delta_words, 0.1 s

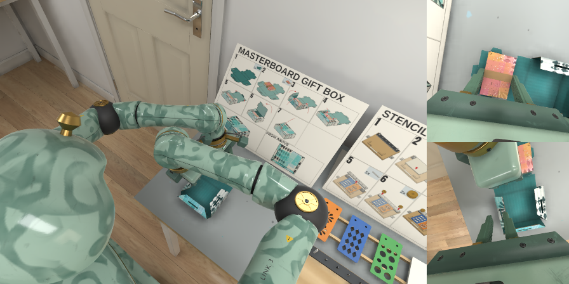R -32 680 355, 14 97 18, 80 0 -61, 23. L 80 730 413, 29 94 -21, -59 0 -81, 57. Base. Camera 748, 5 82 58, 100 -6 0

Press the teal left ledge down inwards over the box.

R right 1 down 4 L left 1 down 8 tipaway 0 close 12 B500500500
